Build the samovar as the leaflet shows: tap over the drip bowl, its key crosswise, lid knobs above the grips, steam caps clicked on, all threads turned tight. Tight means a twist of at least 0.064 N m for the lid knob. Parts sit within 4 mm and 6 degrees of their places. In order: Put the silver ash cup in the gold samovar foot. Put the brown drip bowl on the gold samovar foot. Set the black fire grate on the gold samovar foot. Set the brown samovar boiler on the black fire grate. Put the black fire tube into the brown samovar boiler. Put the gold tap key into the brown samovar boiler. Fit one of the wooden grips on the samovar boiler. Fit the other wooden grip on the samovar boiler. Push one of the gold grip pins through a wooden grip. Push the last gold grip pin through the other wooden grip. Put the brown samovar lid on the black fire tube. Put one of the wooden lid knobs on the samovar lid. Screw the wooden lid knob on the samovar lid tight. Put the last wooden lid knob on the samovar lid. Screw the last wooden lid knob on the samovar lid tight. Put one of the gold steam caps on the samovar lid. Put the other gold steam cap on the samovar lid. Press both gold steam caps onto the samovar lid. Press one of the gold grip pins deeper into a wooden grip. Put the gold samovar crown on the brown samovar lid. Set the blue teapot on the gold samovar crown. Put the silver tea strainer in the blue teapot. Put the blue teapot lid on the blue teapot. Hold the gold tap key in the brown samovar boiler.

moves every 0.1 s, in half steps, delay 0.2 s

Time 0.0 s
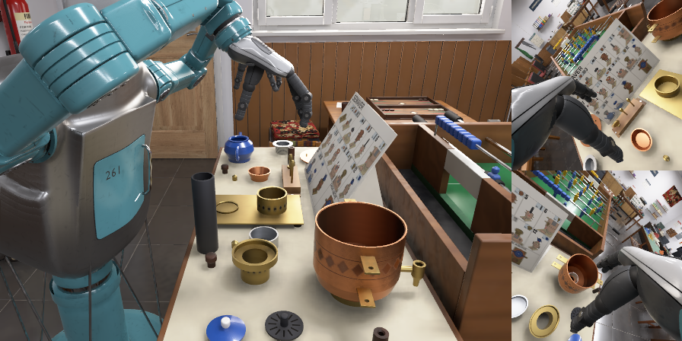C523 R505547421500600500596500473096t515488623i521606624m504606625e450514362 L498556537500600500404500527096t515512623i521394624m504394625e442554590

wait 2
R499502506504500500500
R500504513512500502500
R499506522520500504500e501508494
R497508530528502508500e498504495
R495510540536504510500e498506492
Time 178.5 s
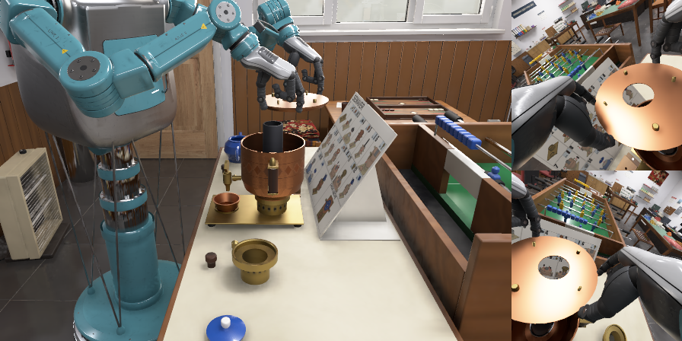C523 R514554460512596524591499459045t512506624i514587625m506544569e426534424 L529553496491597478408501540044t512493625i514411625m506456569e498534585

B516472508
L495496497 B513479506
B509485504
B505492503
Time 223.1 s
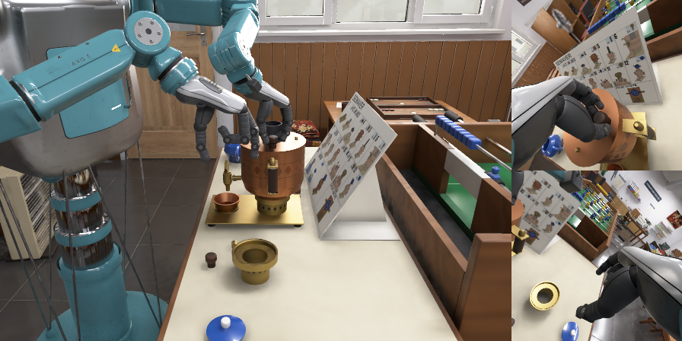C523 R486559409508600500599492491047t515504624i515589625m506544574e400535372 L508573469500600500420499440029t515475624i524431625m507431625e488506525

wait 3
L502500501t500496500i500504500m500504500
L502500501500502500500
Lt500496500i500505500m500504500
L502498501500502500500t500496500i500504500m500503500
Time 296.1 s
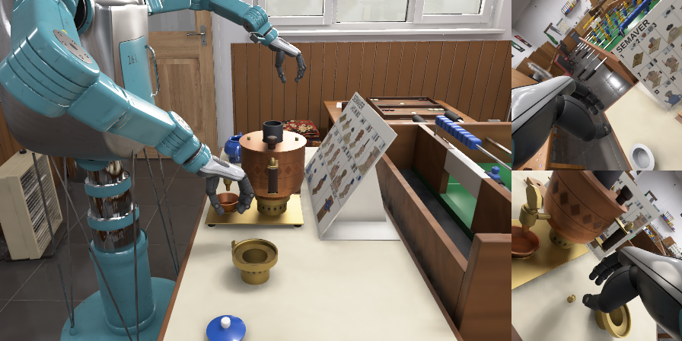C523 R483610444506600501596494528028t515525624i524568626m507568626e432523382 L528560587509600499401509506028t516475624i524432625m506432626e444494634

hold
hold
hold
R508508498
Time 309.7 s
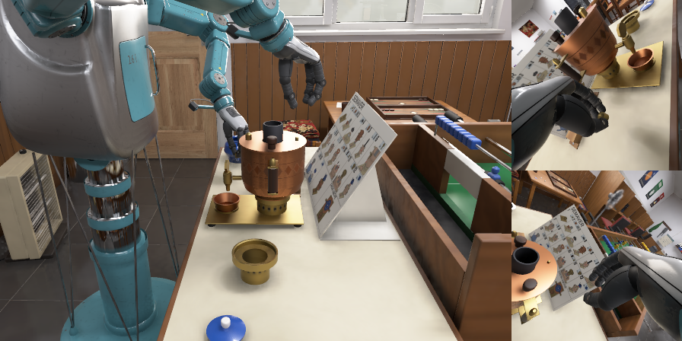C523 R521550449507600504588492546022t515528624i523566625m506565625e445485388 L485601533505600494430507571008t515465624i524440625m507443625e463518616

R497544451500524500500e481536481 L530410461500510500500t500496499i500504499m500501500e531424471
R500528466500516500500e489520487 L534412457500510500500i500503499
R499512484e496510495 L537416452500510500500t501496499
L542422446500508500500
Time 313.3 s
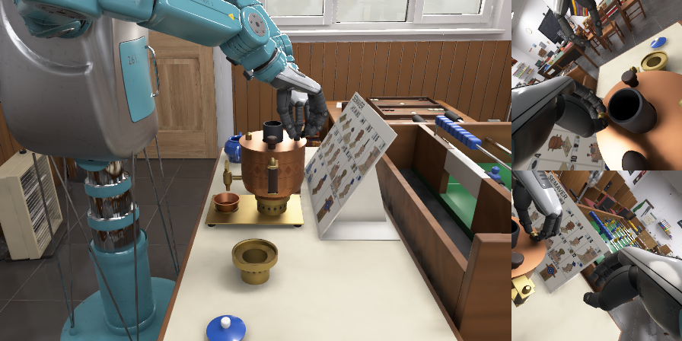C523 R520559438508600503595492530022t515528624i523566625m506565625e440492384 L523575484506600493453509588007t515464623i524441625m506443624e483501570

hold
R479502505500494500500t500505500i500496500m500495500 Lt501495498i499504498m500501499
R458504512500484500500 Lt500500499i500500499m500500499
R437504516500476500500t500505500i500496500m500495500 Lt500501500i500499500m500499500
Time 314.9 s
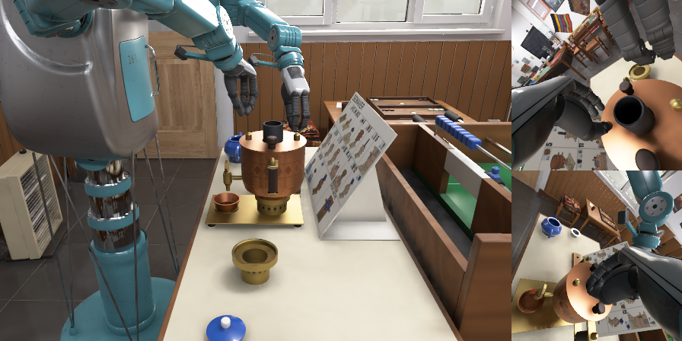C523 R490559480503600506550493586001t515540624i523556626m506555625e452487394 L521569482501600493471507595022t515472624i524435625m506435625e482504570

R503548515500484500500
R502532501500492500500 L499500497
hold
L500500500
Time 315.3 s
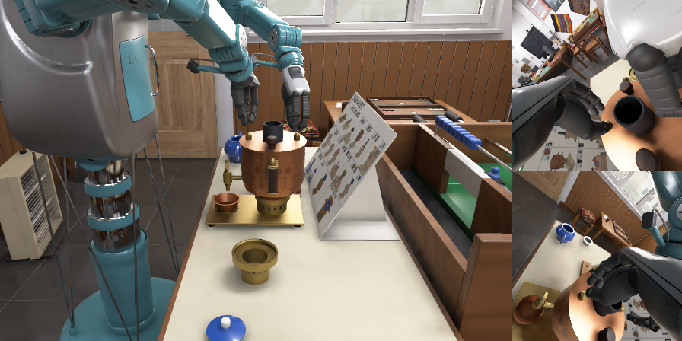C523 R492568486502600506538494592004t515537624i524556626m506556625e459490400 L521569482502600493471507595022t515471625i524435625m507434626e482504570

R500500500
Rt500502500i500496499m500497500 Lt500496500i500503500m500504500
R505504498501500498500t500504500i500494499m500495500 L507502504501498498500t500494500i500505500m500506500
R511508497t500504500i500495500m500495500 L514504507501496498500t500494500i500505500m500506500
R508510498t500504500 L512504507t500494500i500505500m500506500
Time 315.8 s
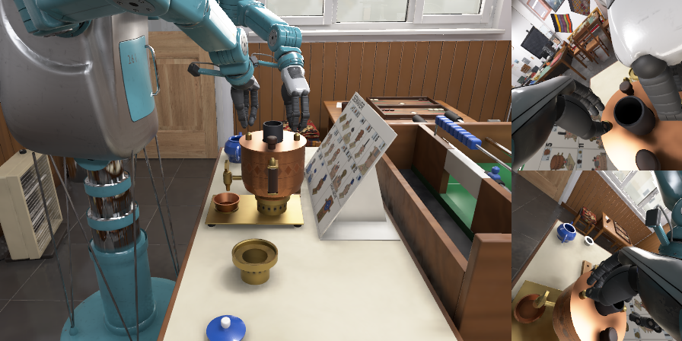C523 R492568486502600506538493592000t515539624i524553625m506554626e459491400 L522569482502600493470507595016t515468625i524437625m507438626e482504570

R503508499t500506498i499497499m500497498 L504504502t500495500i500505500m500506500
R500506500t501516494i498492497m500492496 L500506500t500495500i500505500m500506500
R500506500t502518493i498491496m499491495 L500508500t500495500i500506500m500506500
R500508500t501508497i499495498m499496498 L500510500t500495500i500506500
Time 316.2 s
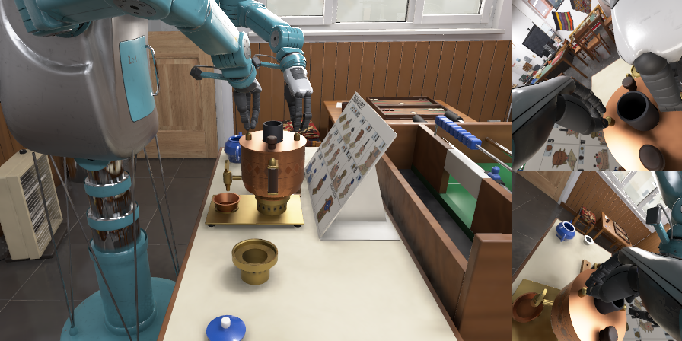C523 R493570485503600506538493592000t515542624i523551625m506551625e459492400 L523570483502600493469507595004t515463625i524443626m507444626e482505570

R500510500t500502500i500499500m500499500 L500510500t500496499i500502499m499503499
R500512500t500501500 L500510500t501487496i499505498m499507497
R500510500t500502499m500499500 L500510500t501486495i499506497m499507496
R500508500t500502499m500499499 L500510500t502478491i498510496m499511494
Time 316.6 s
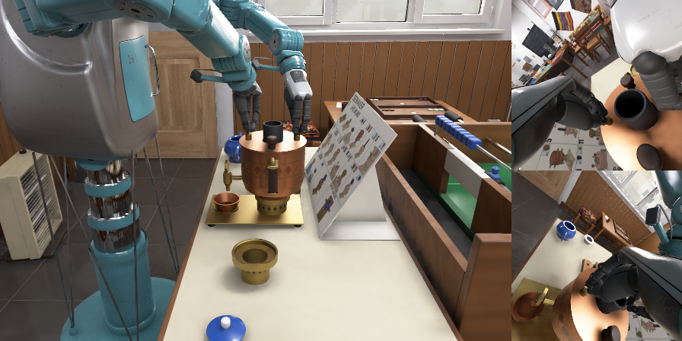C523 R493572485503600506538493592000t515542624i524551626m506550625e460493400 L523572483503600493469507595000t515458624i524448625m506449626e482506570

R500510500t500506498i499497499m499498499 L498512499t503475488i497511495m499512493
R500512500t502518493i497491496m499492496 L499514497t502481492i497508497m499509495
R500512500t502520492i497490496m499490496 L499516497t501487494i498505498m500506497
R500514500502500501500t502514495i498493497m500493497 L501516498t501493497i499503499m502500500
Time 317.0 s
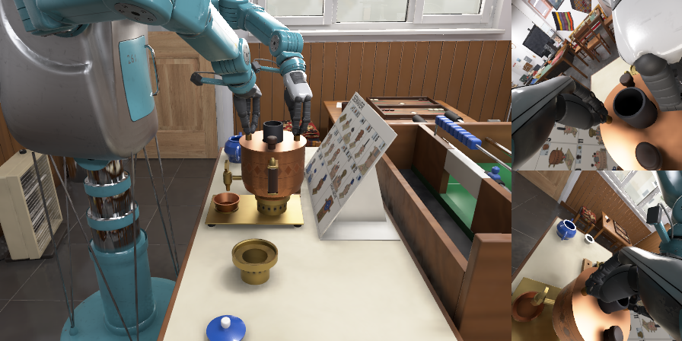C523 R493572486503600507538493592000t515542624i524550626m506550625e460494400 L523572483503600493469507595000t515455624i524449625m504453623e482507570

Rt501508497i499497498m500497498 L501518498t501496498i499502499m501499500
R500514500t501505498i499498499m500499499
hold
Lm500501500
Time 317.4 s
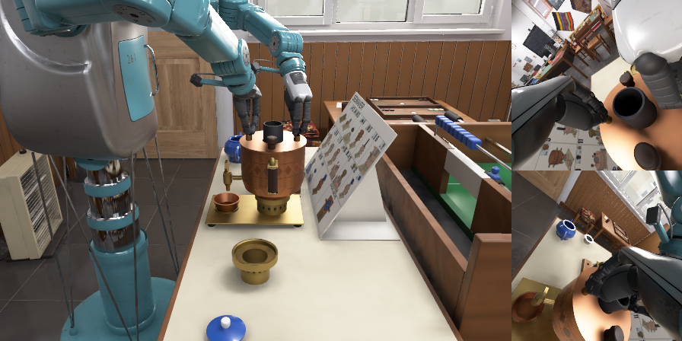C523 R493573486504600507538492592000t515543624i524550625m506548624e460494400 L523572483503600493469508595000t516456624i524448625m506452624e482507570

hold
hold
R500516500 L498520499
R500520500
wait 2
R499508497 L498510499t500495499i499502499
R499498497t501501500i500502500m501503501e501488503 L497502501t499500500i500499500m500496501
R499494497t500491501i500506500m501510501e499486502 L497498501t499510501i501492500m501487502e502490501
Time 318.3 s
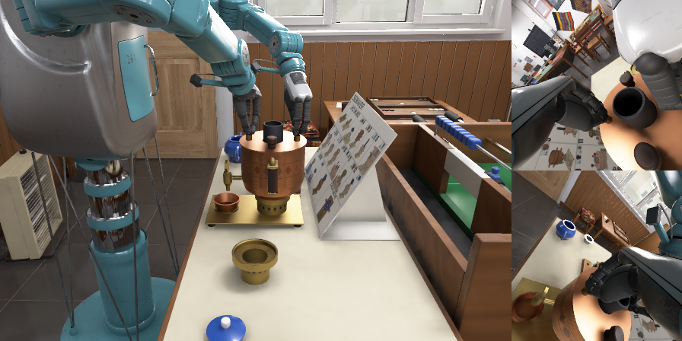C523 R493573485503600507538492592000t515543624i524550625m506549624e460494400 L523572483503600493469507595000t516456624i524448625m506452624e482507570

R498492499t500484501i500514500m500512500e498492499 L498496499t499515501i500490501m501483501
Ri500514500m500515500 Lt499516501i500488500m500486501
Lt500510500m500492500
R502504501 L502504501
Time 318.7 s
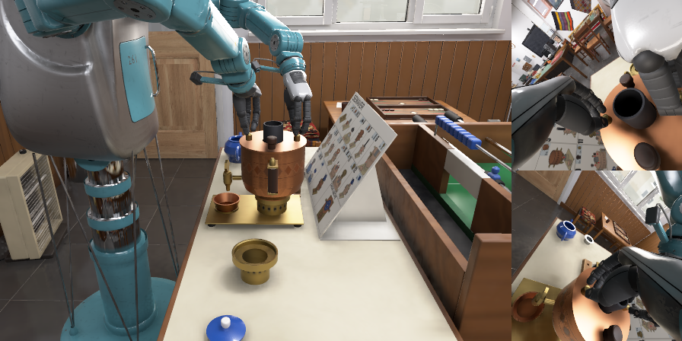C523 R493572485503600507538492592020t515529625i524564625m506564625e459492400 L523572483502600493469507595019t515470625i524436625m507436625e482506570

R500510500 L501510503m500498500
R500514500 L500514500
R500516500 L500516500
R500514500 L500514500
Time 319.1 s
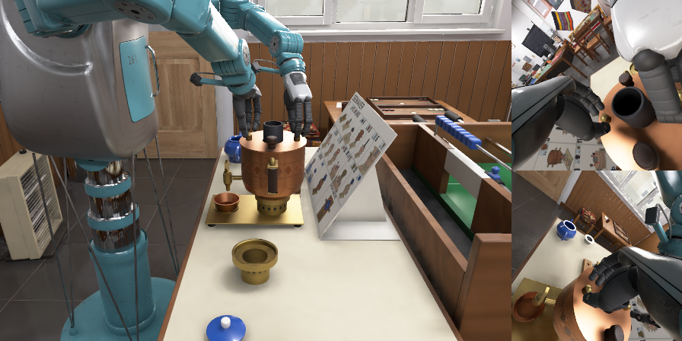C523 R493573485503600507538492592025t515527625i524566625m506567625e460493400 L523573484502600493469507595024t515473624i524433625m507433625e482507570

R500512500 L500512500
hold
hold
hold
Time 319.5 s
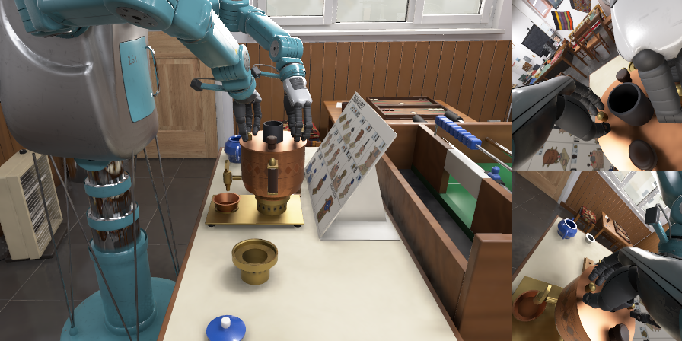C523 R493575485503600507538492592025t515527625i524566625m506567625e460495400 L523575483502600493469507595025t515473624i524433625m507433625e482508570

hold
Rt500504500i500497500m500498500 Lt500497500i500502500m500503500
Rt500506500i500495500m500492500 Lt500495500i500508500m500506500
Rt500506500i500495500m500491500 Li500504500
Rt500505500i500495500m500495500 Lt500496500i500505500m500506500
Rt500501500i500499500m500500499 L500502500t500496500i500504500m500505500
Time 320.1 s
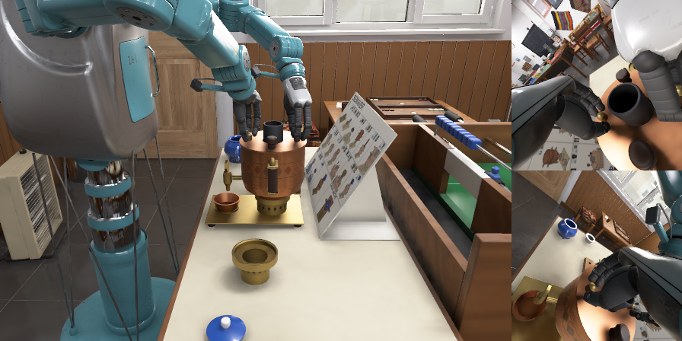C523 R493575485503600507538492592013t516533625i524561625m506560625e460495400 L523575483502600493469507595015t515469624i524438625m507439626e482508570

Rt500504498i499499499m500499499 Lt500496500
Lt500500499i499501500m500502499
Rt500504499i499498500m500497500 Lt500497499i499502499m500503498
Ri500497500 Lt500495498i499503499
R500498500 L500500500m499503499
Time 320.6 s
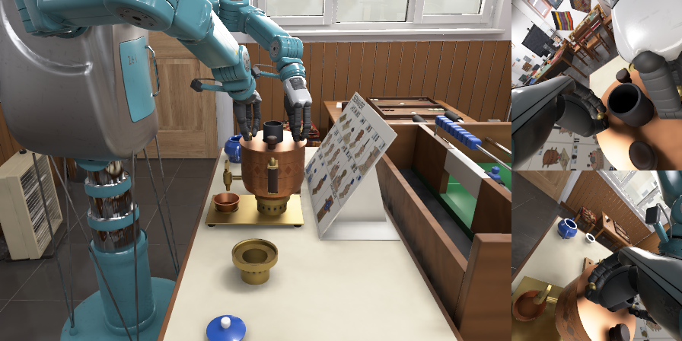C523 R493575485503600507538492592010t516535624i524560625m507560625e460495400 L523576483502600493469507595010t515466624i524441625m507442625e482508570

R500498500 L500496500
R500496500t500504499m500498499 L500494500
R500492500t500505499m500497499 L500492500m500503499
Ri499497499
hold
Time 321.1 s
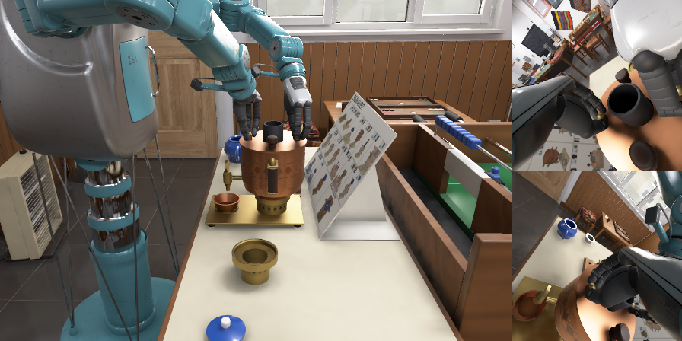C523 R493575485503600507538492592010t515535624i524560625m507559625e460495400 L523575484502600493469507595009t515466624i524441625m506442625e482508570

hold
Rt500506498
R498502499500496500500 L499500502500496500500
R497504496500492500500e497504496 L497502505500494500500
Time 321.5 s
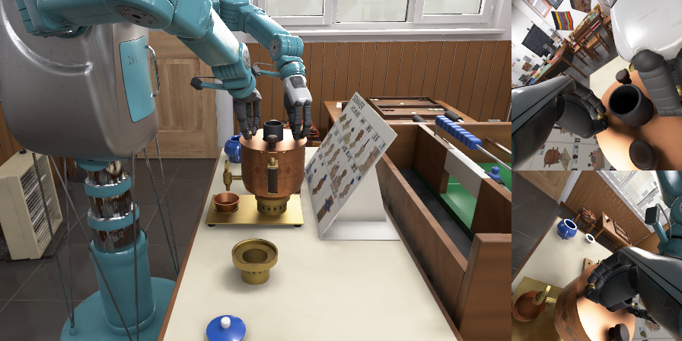C523 R493574485503600507538492592009t515535624i524559625m507559625e460494400 L523575483502600493469507595009t515466624i524441625m506442625e482508570

R497504496500492500500m499496498e497512496 L497504505500494500500
R499504497i500497499e497510494 L498506504500494500500
R498504499500498500500e500508500
Re500502500
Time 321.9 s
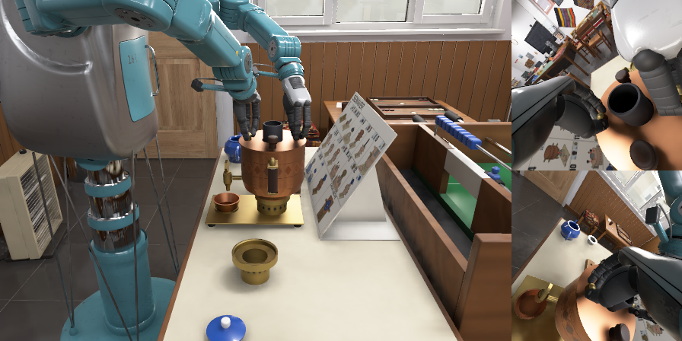C523 R493575485502600507533492594009t515535624i524559625m506559625e460496400 L523576484503600493464507593009t515466624i524441625m506442625e482506571

hold
hold
hold
hold
hold
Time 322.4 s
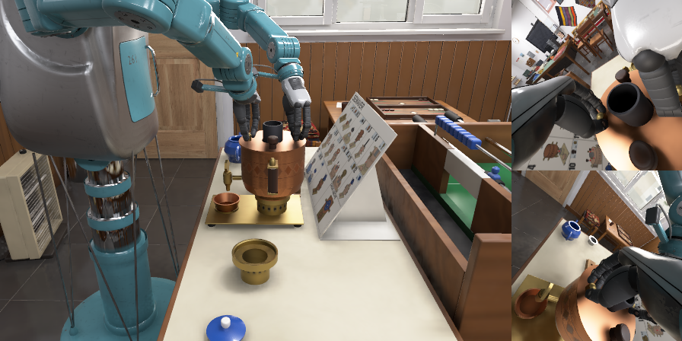C523 R493576485503600507533492594009t515536624i524559625m506559625e460496400 L523576484503600493464507593009t515466624i524441625m506442625e482506571

R499502497
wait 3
Rt501502499i500498499m500498499 Lt500498499i500502499m500502499
Rt500499500i500499500m500499500 Lt500499500i500500501m500501500
Ri500501500m500501500 Lt500501500i500499500m500499500
Rt500498500i500502500m500502500 Lt500502500i500498500m500498500
Rt500498500i500503500m500502500 Lt500502500i500497500m500497500
Rt500497500i500503500m500503500 Lt500503500i500497500m500497500
Rt500496500i500503500m500504500 Lt500504500i500497500m500496500
Rt500497500 Lt500505500m500498500
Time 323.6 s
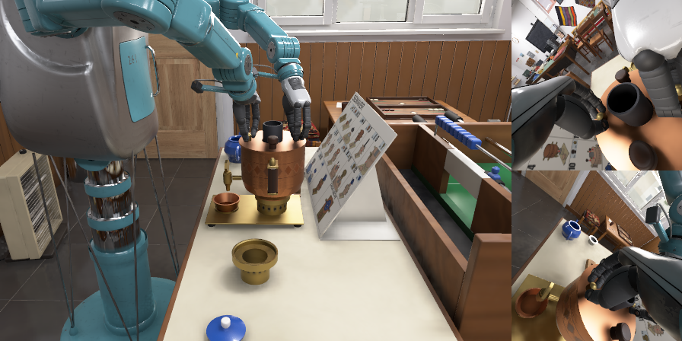C523 R492576484502600507533492594015t515533624i524563625m506562625e459496399 L523576484503600493464507593015t515468624i524438626m506439626e482506571

Rt500498500
Rt500498500
Ri499501500
hold
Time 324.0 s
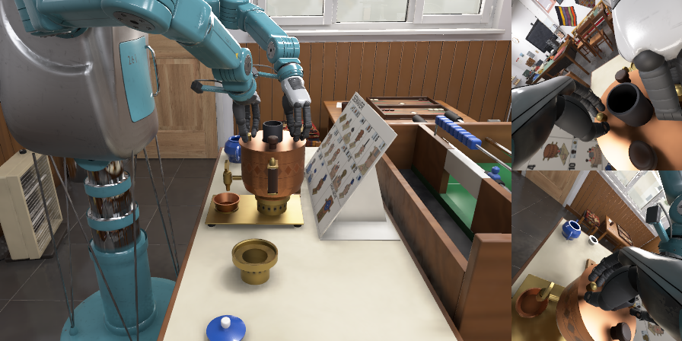C523 R492576484502600507533492594021t515529624i524565625m506565625e459496399 L523576484503600493464507593021t515472623i524436626m506437626e482506571

R499488502t500499501m501500500 L500488500
R500468500 L500466500t501500501
R502446496500504500500 L500448500500490500500t501499501i500498500m500498500
R506430489500512500500 L498444504500476500500e499428502
R518438471500520500500 L493458514500466500500e496426507
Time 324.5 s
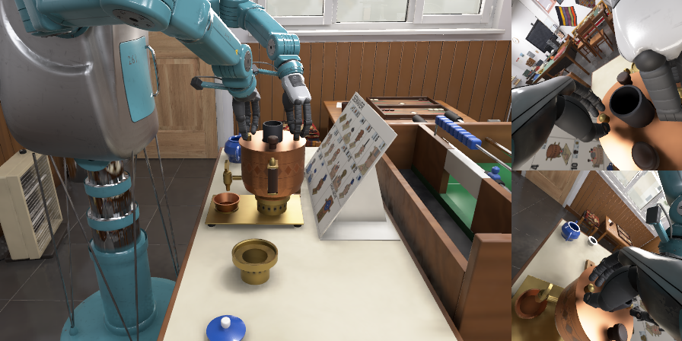C523 R493571484503600507533492594022t515528625i523566625m507565625e458493398 L523571484503600493464507593021t515473624i524436626m506437626e482502572

R534464444500524500500 L482480529502464501500e494452524
R547492425500526500500 L477498540502462501500e494478537
R550510418500526500500 L478502542500462500500e495490536
R549520417500524500500 L478498542498462499500e494494537
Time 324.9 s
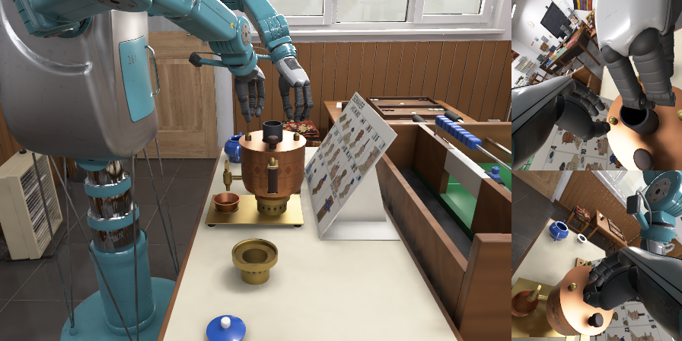C523 R498561476504600507547492588022t515528625i523566625m507565625e451490392 L520564489504600495443506582022t515472624i524434626m506435626e481491576

R549524417500524500500 L476492541497462501500
R548530419500526500500 L476486541499462502500
R547536421500526500500 L478484542502462501500
R544542426500524500500 L478484542500462500500
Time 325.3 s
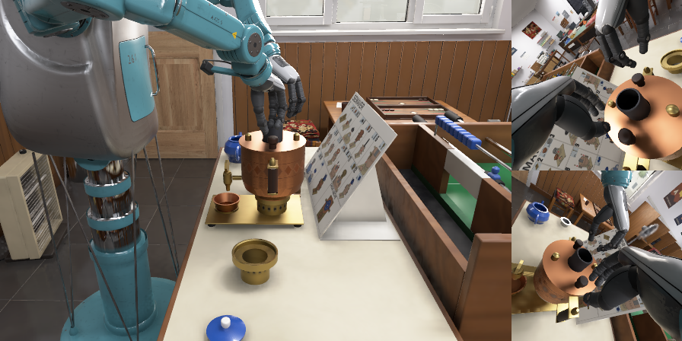C523 R509566456505600507564492576022t515528625i523566625m507565625e445493387 L514563499505600495420507560022t515472624i524434626m506435626e480490584

R540546433498524499500 L475490543500462500500
R534546444498522499500 L478504541500462500500e497494510
R528542456500518500500 L479520534502464501500e502506496
R518532471500512500500 L485534524502464501500e507520488
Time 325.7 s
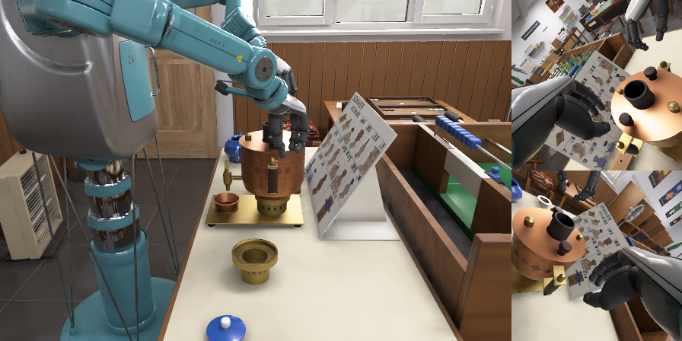C523 R517575442506600506576492564022t515528625i523566625m507565625e444498386 L510561508507600497407508536022t515472624i524434626m506435626e479490588

Re498514499 L491546513502464501500e511534474
R502502496 L496550507500468500500e511536467
L499552502500476500500
R500498500 L500538500500486500500
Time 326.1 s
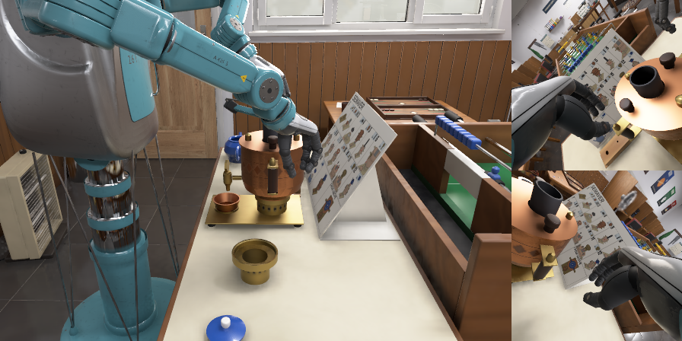C523 R520579438506600505580492560022t515528625i523566625m507565625e444501386 L508568512507600499401507514022t515472624i524434626m506435626e481496584

L498520499
hold
hold
hold
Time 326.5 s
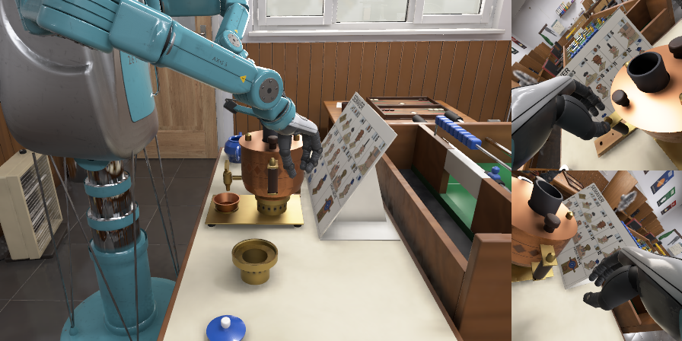C523 R520579438506600505579492560022t515528625i523566625m507565625e444501386 L508575512507600499400507505022t515472624i524434626m506435626e481499581

hold
hold
R502500501
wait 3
L505516503500498500500t500502500i500498500m500498500
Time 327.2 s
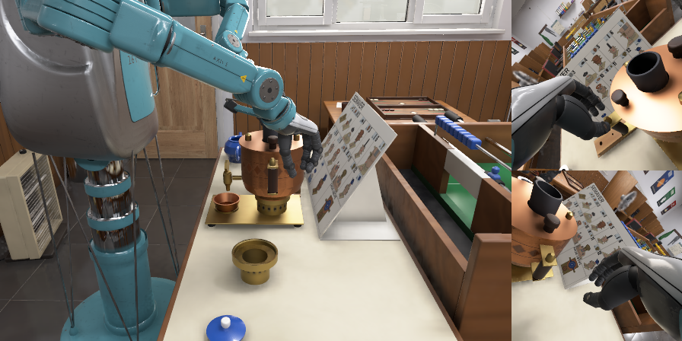C523 R520579438506600505579492560022t515528625i523566625m507565625e444501386 L508575512507600499400507505022t515472624i524434626m506435626e481499581

L511530506503496499500
L507534504
L502528501500498500500
L500518500
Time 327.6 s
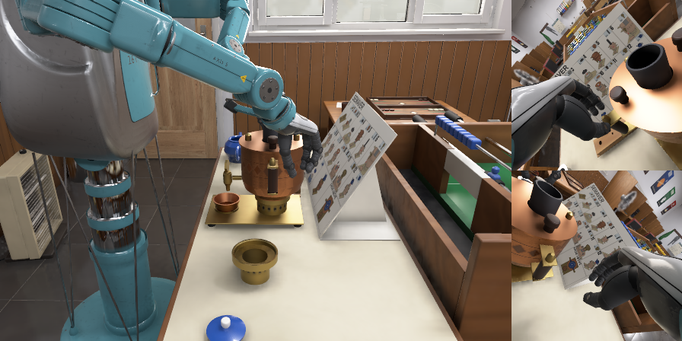C523 R520579438506600505579492560022t515528625i523566625m507565625e444501386 L509580513507600500400507503026t515473624i524433626m506433626e482503580

L500510500
hold
L500502500
hold
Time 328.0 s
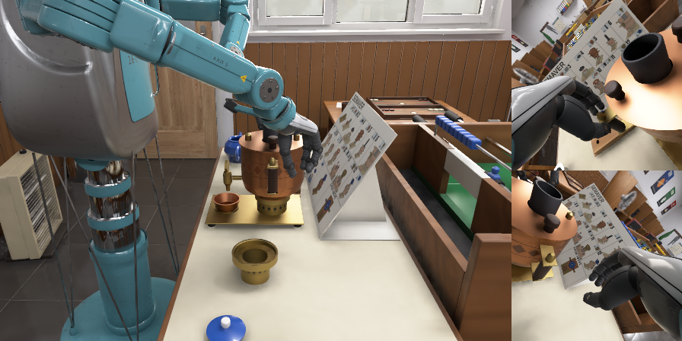C523 R520579438506600505579492560022t515528625i523566625m507565625e444501386 L509582513507600500400507503026t515474624i524432626m506433626e482505580

hold
Lt500497500i500504500m500504500
Lt500494500i500506500m500506500
Li500506500m500506500
Lt500495500i500507499m500501499
Lt500498499i500503499m500503498
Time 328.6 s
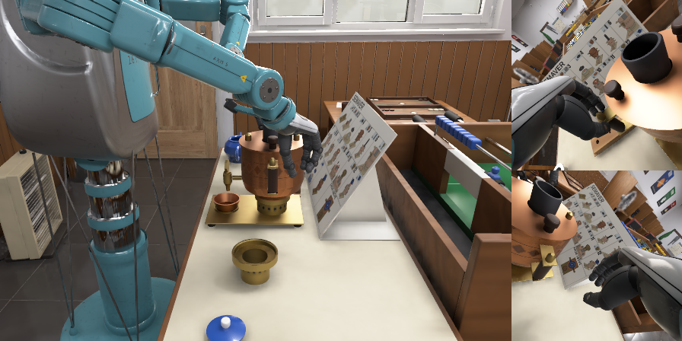C523 R520579438506600505579492560022t515528625i523566625m507565625e444501386 L509582513507600500400507503018t515470625i524437626m506437626e482505580

Lt500494498i499503499m500504498
hold
Lt500495499i499503499m500504499
Lt501495499m500504499
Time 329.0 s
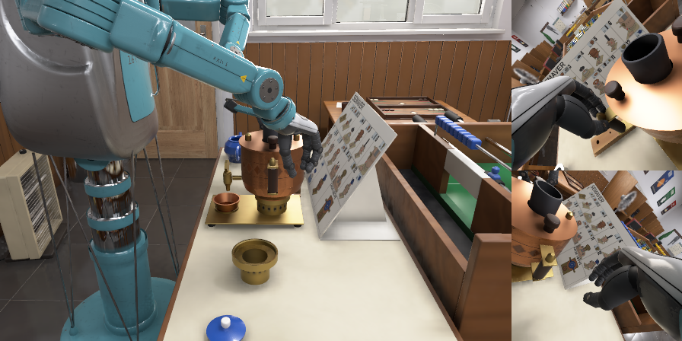C523 R520579438506600505579492560022t515528625i523566625m507565625e444501386 L509582513507600500400507503012t515466624i523441625m506438625e482505580

Lt501495498i500503499m500505498
Lt501494498
Lt501494498m500506498
Re495514497 Li499503499
Re488530493
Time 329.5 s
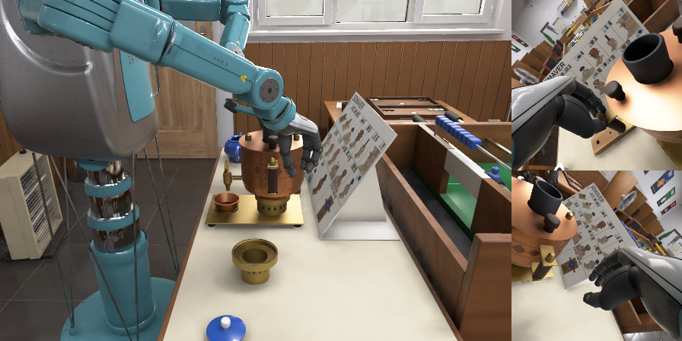C523 R520579438506600505579492560022t515528625i523566625m507565625e445501386 L509582513507600500400507503010t516464623i524441625m507438625e482505580

R500500500e484538492
R500500500e486536493
Re485536494
Re486538497
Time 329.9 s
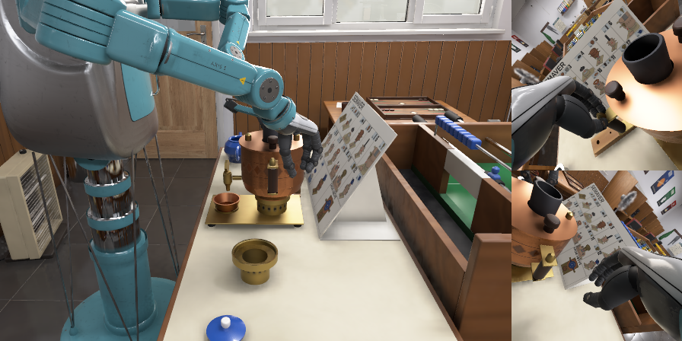C523 R520579438506600505579492560022t515528625i523566625m507565625e442508384 L509582513507600500400507503010t516464623i523441625m507439625e482505580

Re487538500
Re488536501
Re488534501
Re489536503
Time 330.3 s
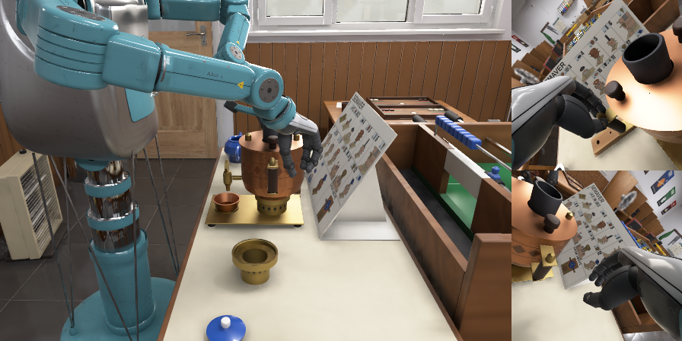C523 R520579438506600505579492560022t515528625i523566625m507565625e439516384 L509582513507600500400507503010t516464623i523441625m507439625e481505580

Re488538505
Re489540508
hold
Re496514503
